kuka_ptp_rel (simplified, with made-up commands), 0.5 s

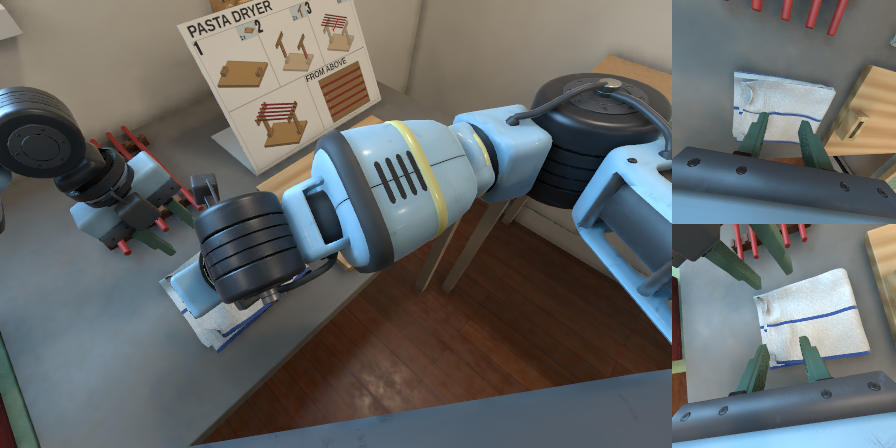R joints 114 7 -95 114 -125 71 76, 415 117 114, 36 38 -85, 61 -79 -10, 40. L joints 102 49 -75 108 88 -80 -87, 500 184 111, 5 -28 -96, 58 -77 26, 40. Torso joints 391. Base. Head -8 53. Camera 194 -10 506, 60 -8 -80, -14 -99 0

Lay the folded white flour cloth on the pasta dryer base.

R: PTP_REL {A1 1.20, A2 11.32, A3 -1.17, A4 -3.03, A5 9.58, A6 -4.13, A7 -14.66}
L: PTP_REL {A1 6.01, A2 -26.08, A3 -6.39, A4 -30.57, A5 0.59, A6 -11.75, A7 -3.04}
SET_torso({t1 0.9})
